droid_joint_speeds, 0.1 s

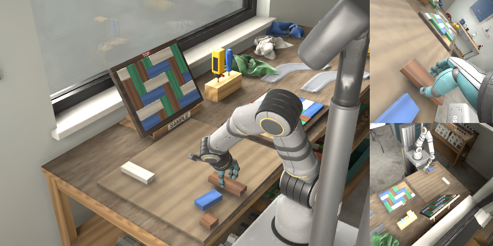R joints -84 20 -77 139 -25 44 116, 339 -56 42, 0 0 -100, 2 -100 0, 36, tips 13 14 104, 18 63 105, 3 63 105. Torso joints 482. Base. Camera -298 896 959, 55 -65 -52, -78 -63 -3

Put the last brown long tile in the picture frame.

[-0.09, -0.21, -0.53, -0.47, -0.10, 0.55, -0.34, 0.73, 0.000, 0.000, 0.000, 0.000, 0.000, 0.000, 0.000, 0.000, 0.000, 0.000, 0.000, 0.000, 0.00]
